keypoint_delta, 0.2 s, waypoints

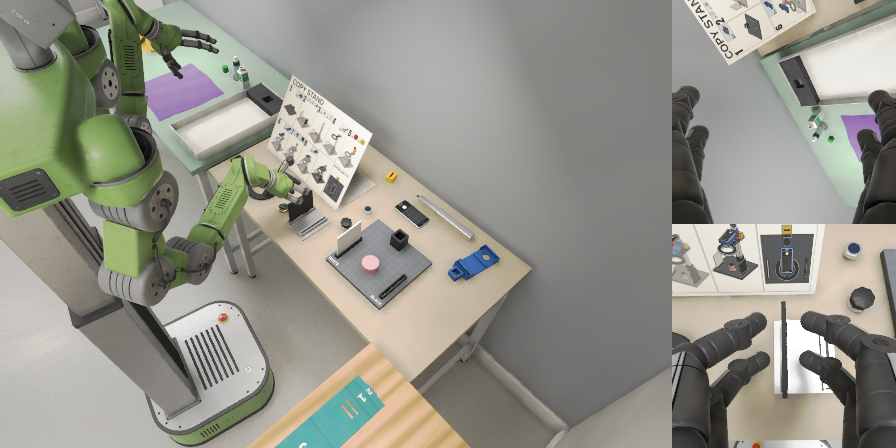R -122 1060 966, 49 76 42, 65 0 -76, 26, tips 18 -21 147, 18 21 146, -18 21 146, -18 -21 147. L -429 764 1239, 47 79 40, -84 53 -7, 126, tips 18 74 147, 18 -74 147, -18 -74 147, -18 74 147. Base. Camera 1203, 0 79 62, 100 0 0

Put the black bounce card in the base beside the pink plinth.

R500522500496502503501502496t500500500i500500500m500500500r500500500 L500500500
